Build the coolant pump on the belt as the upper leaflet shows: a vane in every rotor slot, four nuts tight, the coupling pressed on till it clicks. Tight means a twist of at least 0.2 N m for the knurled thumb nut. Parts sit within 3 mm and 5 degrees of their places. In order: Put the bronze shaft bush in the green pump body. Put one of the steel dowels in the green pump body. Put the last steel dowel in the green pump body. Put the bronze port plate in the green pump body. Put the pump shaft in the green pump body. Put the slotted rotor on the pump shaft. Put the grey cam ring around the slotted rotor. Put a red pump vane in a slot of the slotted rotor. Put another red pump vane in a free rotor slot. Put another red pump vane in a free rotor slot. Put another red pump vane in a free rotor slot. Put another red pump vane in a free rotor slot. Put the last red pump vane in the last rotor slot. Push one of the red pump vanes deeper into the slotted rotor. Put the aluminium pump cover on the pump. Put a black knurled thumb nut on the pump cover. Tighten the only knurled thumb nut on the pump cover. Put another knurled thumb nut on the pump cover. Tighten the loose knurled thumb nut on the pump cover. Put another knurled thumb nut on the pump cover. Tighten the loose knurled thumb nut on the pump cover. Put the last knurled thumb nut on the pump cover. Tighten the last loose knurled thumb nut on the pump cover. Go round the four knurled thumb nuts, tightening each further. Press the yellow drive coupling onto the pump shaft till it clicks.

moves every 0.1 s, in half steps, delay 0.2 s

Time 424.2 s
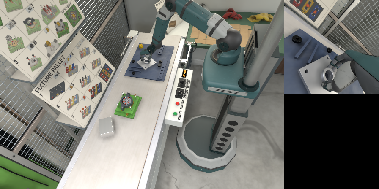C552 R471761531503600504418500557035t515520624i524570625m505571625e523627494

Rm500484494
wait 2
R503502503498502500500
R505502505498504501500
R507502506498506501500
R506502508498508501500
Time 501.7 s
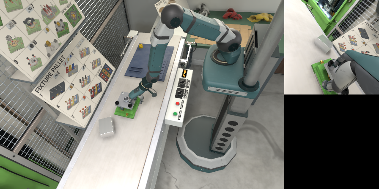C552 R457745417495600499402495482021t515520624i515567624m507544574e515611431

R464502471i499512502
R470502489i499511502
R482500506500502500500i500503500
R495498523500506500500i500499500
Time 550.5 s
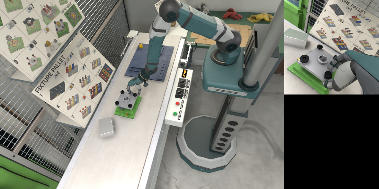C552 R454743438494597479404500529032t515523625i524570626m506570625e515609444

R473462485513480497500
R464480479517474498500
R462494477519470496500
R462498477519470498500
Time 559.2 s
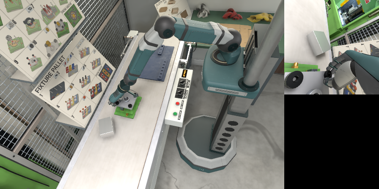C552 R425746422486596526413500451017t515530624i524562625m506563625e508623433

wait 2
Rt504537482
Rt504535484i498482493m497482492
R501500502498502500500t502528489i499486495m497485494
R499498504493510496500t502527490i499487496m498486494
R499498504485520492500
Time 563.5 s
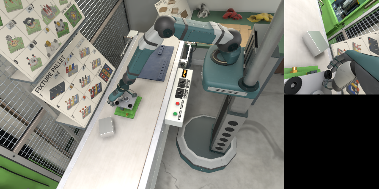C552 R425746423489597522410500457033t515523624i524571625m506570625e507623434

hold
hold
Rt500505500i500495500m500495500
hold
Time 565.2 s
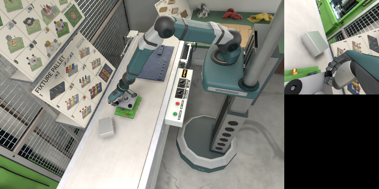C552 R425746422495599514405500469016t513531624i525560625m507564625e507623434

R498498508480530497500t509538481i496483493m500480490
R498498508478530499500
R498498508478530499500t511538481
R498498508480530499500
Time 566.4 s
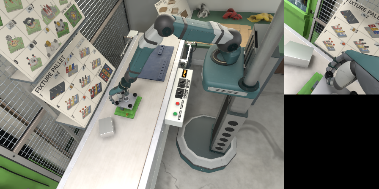C552 R425746423495597478402499519014t507532623i525560625m507564625e507623437

Rt505510497i498496498m500494498
Rt498499499i499501499m501503500
Rt499497499i499503499m501505500
Rt499496500i500504500m501506500
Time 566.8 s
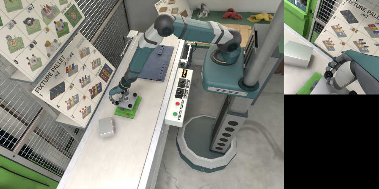C552 R425746423495597478402499519015t509532623i526561625m506563625e507623437

Rt504491501i499509500m500509500
Rt507492501i498509500m500504500
Rt507496501i498505500m500501500
hold
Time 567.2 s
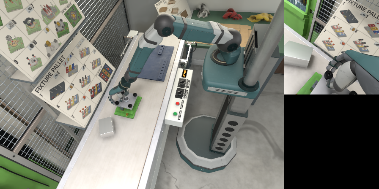C552 R425746423495597478402499520030t509525623i526567625m507572625e507623437

Rt502501501
R500498500
R500484500
R502468500
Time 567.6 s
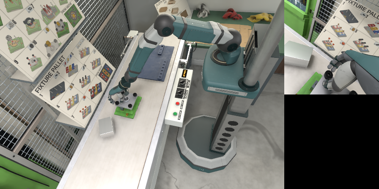C552 R425746423495597478402500520033t515523624i524571625m507571625e507623437

R509454498504492499500
R518454494511484496500
R523466489517476498500
R528484486519470498500
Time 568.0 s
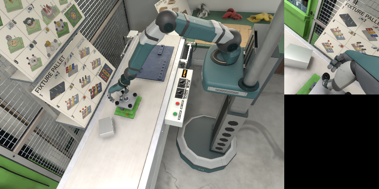C552 R427738423497598481401499515033t515523624i524571625m507571625e510616437

R530494484521468499500
R530498484521468499500
R530498484522466501500
R532500485522466503500
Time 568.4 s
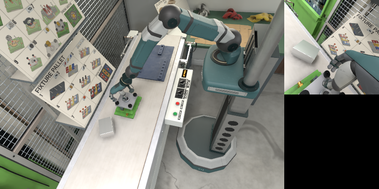C552 R432735421500600494400499496033t515523624i524571625m507571625e513613436

R535500483520468503500
R532500485519468505500
R532502485521468507500
R534506485521468509500
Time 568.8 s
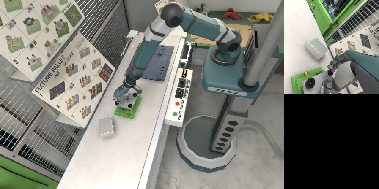C552 R440735418496599511405500469033t515523624i524571625m507571625e516609433

R536516486521468509500
R534528487519470508500
R523546491513480505500
R510552494
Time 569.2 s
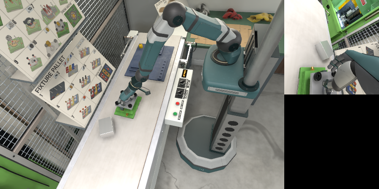C552 R446738416486596523415500448033t515523624i524571625m507571625e516609430

R502538499
hold
R500500500
hold
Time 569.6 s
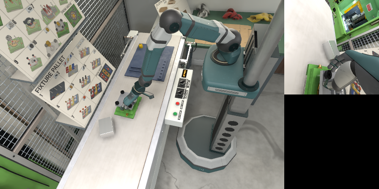C552 R447746415484596525416500445033t515523624i524571625m507571625e513614429

Rt500505500i500497501m499496501
hold
Rt500505500i500496500m500495500
Rt500505500i500494500m500494500
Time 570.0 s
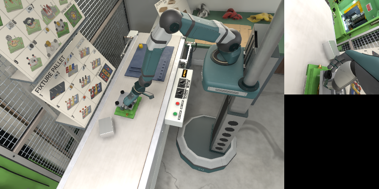C552 R447746415484596525416500445027t515526625i524569626m506568626e513614429

Rt500505500i500494500m500494500
Rt500500499i500495500m500499500
Rt501507498i499496499m500496498
Rt502523492i498490496m499489495
Rt504537484i497483493m499482491
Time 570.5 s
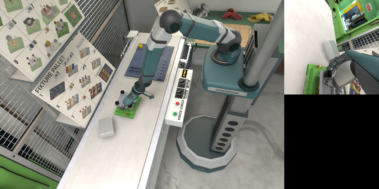C552 R447746415484596524416500445021t515528625i524564626m506565626e513614429

Rt505539481i497481492m499480490
Ri497481492
hold
hold
Rt504537482
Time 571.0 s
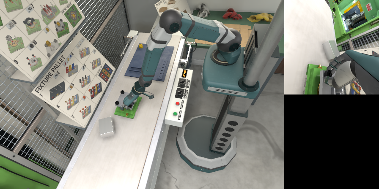C552 R447746415484596524416500445017t516531624i524563625m506563625e513614429

hold
hold
R500500500500502500500
R498500500493510496500
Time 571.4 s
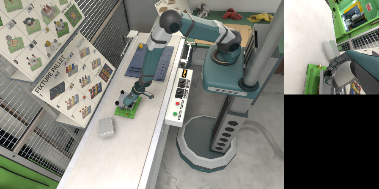C552 R447746415484596524416500445017t516531624i524563625m507563625e513614429

R498498501487520493500
R497498503481526492500
R497498503481528492500
R497498503481528492500
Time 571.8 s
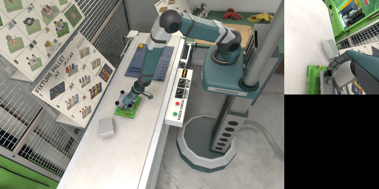C552 R447746415491598518410500456016t514531624i524562625m507563625e513614430

R497498503481528494500
R497498505481530495500
R497498505481530495500
R499498506479530495500
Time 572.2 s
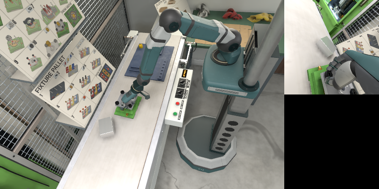C552 R447746415498600505403500475016t512531624i524562625m507563625e513614431

R499500506478530497500
R499500506480530499500t510537481
R501500506480528499500
R501500506480528499500
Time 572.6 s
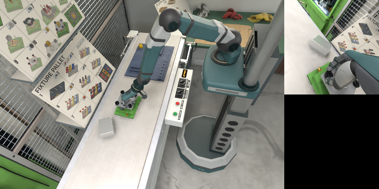C552 R447746415500600490400499496016t510532623i524561625m507563625e512614432

R501500506480526499500
R501500504487518501500t512538481
hold
hold
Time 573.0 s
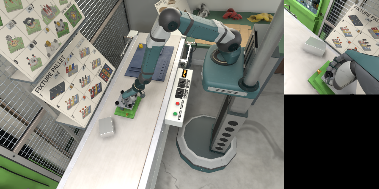C552 R447746416497598479401500512016t510532623i524561625m507563625e512614433

Rt510529488i497487495m498484493
Rt503510497i499495498m499494498
Rt500499500i500501500m500501500
Rt500497500i500503500m501503500
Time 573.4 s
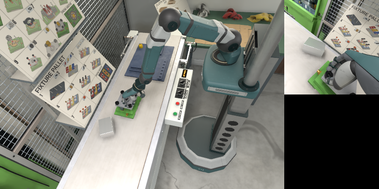C552 R447746416497597478401499513016t510531623i524562625m506563625e512614433

Rt500496500i500505500m501505500
Rt503492500i500509500m500508500
Rt504493500i499509500m500505500
Rt504496501i499503501m500502500
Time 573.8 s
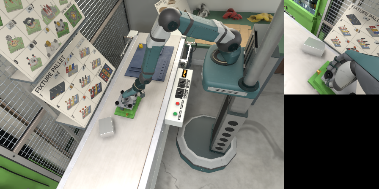C552 R447746416497597478401500513027t510526624i524567625m507569625e512614433

Rt503500501m500499500
hold
R500498500
R500486500
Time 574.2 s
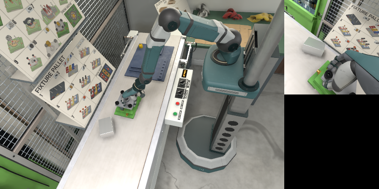C552 R447746416497597478401500513033t515522624i523571626m507571625e512614433

R500470502
R495454511504496499500
R489450520511490498500
R480464532519482498500
